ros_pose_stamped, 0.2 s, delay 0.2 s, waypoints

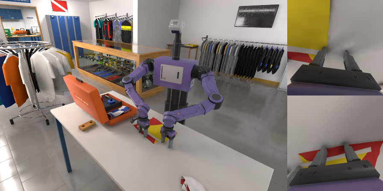R 520 -36 14, 0 0 -100, -41 -91 0, 55. L 532 162 14, 0 0 -100, 32 95 0, 56. Base. Camera 1385 456 776, -79 -45 -41, -51 86 2
right_pose: {position: {x: 0.5203, y: -0.0363, z: 0.0136}, orientation: {x: -0.978, y: 0.208, z: 0.001, w: 0.001}}
right_gripper: {position: 0.0552}
left_pose: {position: {x: 0.5323, y: 0.1620, z: 0.0137}, orientation: {x: 0.164, y: 0.986, z: -0.002, w: 0.001}}
left_gripper: {position: 0.0564}
base: {forward: 0.0000, left: 0.0000, turn_left: 0.000}

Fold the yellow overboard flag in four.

right_pose: {position: {x: 0.5199, y: -0.0363, z: 0.0117}, orientation: {x: -0.976, y: 0.216, z: 0.001, w: 0.002}}
left_pose: {position: {x: 0.5361, y: 0.1596, z: 0.0117}, orientation: {x: 0.168, y: 0.986, z: -0.001, w: 0.000}}
